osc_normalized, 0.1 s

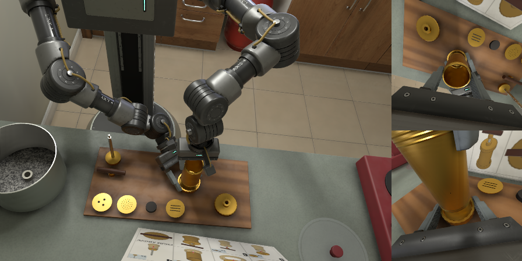R 567 248 27, 72 55 -43, 61 -79 0, 73. L 569 251 142, 0 0 -100, 4 -100 0, 60. Base. Camera 1007 140 980, -55 12 -82, 2 99 13

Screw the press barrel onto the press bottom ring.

[0.000, 0.000, 0.000, 0.000, 0.000, 0.000, -0.15, 0.000, -0.001, -0.005, 0.000, 0.000, 0.000, 0.09, 0.000, 0.000, 0.000]
